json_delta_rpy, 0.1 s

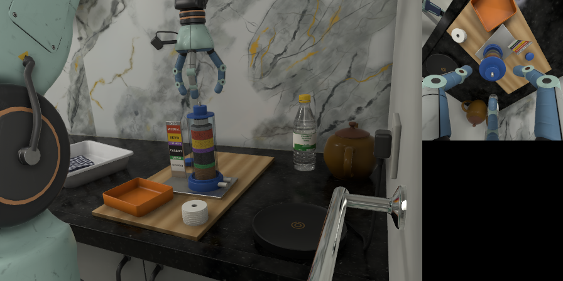R 525 -100 267, -1 0 -100, 100 0 -1, 83, tips 0 -50 147, 43 25 147, -43 25 147. Base. Camera -265 -252 369, 95 16 -28, 14 -99 -7

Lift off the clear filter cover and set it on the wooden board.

{"arm": {"position": {"x": -0.1, "y": -0.1, "z": -7.0}, "grip": 0.59}}
